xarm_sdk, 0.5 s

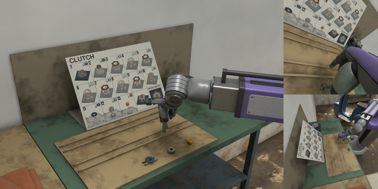R 532 360 82, 3 0 -100, 93 -37 3, 24, tips 15 18 122, 15 77 123, 6 36 87, -8 31 78, -19 32 71. Base. Camera -258 863 656, 80 -42 -44, -46 -89 1
arm.set_servo_cartesian([532.2, 360.0, 82.1, 178.3, -0.5, 68.4])
arm.set_gripper_position(218)
arm.move_thumb(14.9, 17.7, 122.1)
arm.move_index(14.9, 77.0, 122.8)
arm.move_middle(6.4, 36.1, 86.7)
arm.move_ring(-8.5, 31.2, 78.3)
arm.move_little(-18.6, 32.2, 70.7)
base.move(0.0, 0.0, 0.0)

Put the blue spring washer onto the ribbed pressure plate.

arm.set_servo_cartesian([458.2, 444.3, 62.0, 178.9, 0.0, 68.2])
arm.move_thumb(14.7, 18.0, 122.1)
arm.move_index(14.7, 77.2, 122.7)
arm.move_ring(-9.4, 31.1, 77.8)
arm.move_little(-18.1, 32.7, 70.6)
